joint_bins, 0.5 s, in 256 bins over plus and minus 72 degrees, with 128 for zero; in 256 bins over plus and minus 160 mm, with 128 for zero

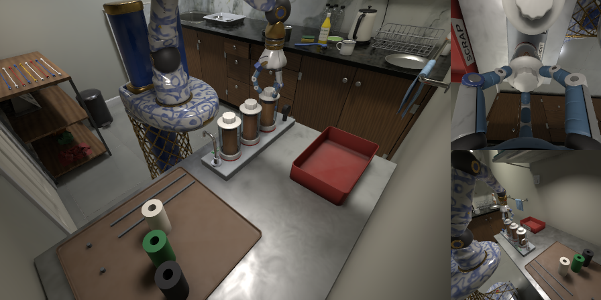R joints 16 21 53 112 -20 56 -108, 412 190 201, 0 0 -100, -90 43 0, 54, tips 0 -35 146, 30 17 146, -31 18 146. Torso joints 578. Base. Camera 818 -453 582, -53 52 -67, 73 69 -4

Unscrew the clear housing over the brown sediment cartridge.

111 122 106 128 139 125 218 99 128 128 128 128 128 128 128 128 128 128 128 128 128
